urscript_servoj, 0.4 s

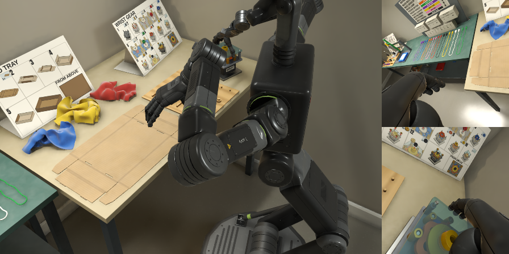R joints 54 110 -78 104 62 -35 51, 309 -640 124, 1 -4 -100, 83 -56 3, 96, tips 16 -23 117, 21 115 119, 4 114 121, -12 113 118, -28 106 101. L joints 138 64 -86 140 -78 107 -87, 276 239 387, 0 1 -100, -94 -34 0, 96, tips 15 12 123, 21 -106 124, 4 -106 125, -13 -107 122, -28 -104 102. Torso joints 326. Base. Camera -34 1056 1069, 23 -74 -64, -96 -27 -3
servoj([0.9491, 1.9175, -1.3698, 1.8211, 1.0898, -0.6104, 0.8926]) # right
rq_move(0) # right
set_thumb([0.016, -0.023, 0.117]) # right
set_index([0.021, 0.115, 0.119]) # right
set_middle([0.004, 0.114, 0.121]) # right
set_ring([-0.012, 0.113, 0.118]) # right
set_little([-0.028, 0.106, 0.101]) # right
servoj([2.4147, 1.1093, -1.4994, 2.4512, -1.3583, 1.8680, -1.5132]) # left
rq_move(0) # left
set_thumb([0.015, 0.012, 0.123]) # left
set_index([0.021, -0.106, 0.124]) # left
set_middle([0.004, -0.106, 0.125]) # left
set_ring([-0.013, -0.107, 0.122]) # left
set_little([-0.028, -0.104, 0.102]) # left
set_torso([0.326])
set_base([0.000, 0.000, 0.0000])

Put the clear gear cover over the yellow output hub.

servoj([0.9467, 1.9194, -1.3659, 1.8231, 1.0908, -0.6123, 0.8918]) # right
set_thumb([0.013, -0.017, 0.119]) # right
set_index([0.021, 0.109, 0.121]) # right
set_middle([0.005, 0.109, 0.123]) # right
set_ring([-0.012, 0.108, 0.120]) # right
set_base([0.000, 0.000, 0.0002])
